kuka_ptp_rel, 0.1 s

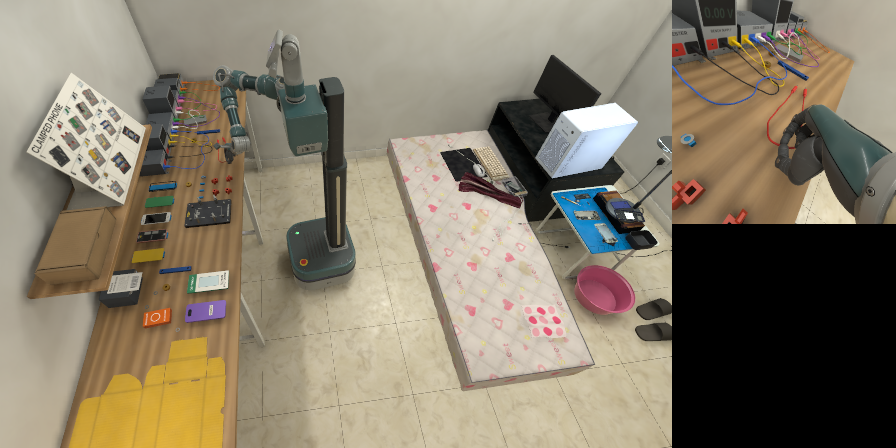R joints 85 43 -128 128 -140 101 5, 409 -214 28, 33 0 -94, 15 -99 5, 0, tips 18 39 107, 20 52 109, 7 45 63, -10 43 56, -22 42 51. Torso joints 701. Base. Camera 191 1244 1305, -14 -59 -80, -97 24 -1

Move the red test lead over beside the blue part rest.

PTP_REL {A1 -1.10, A2 -0.78, A3 -0.10, A4 -1.04, A5 -0.52, A6 -0.30, A7 0.52}
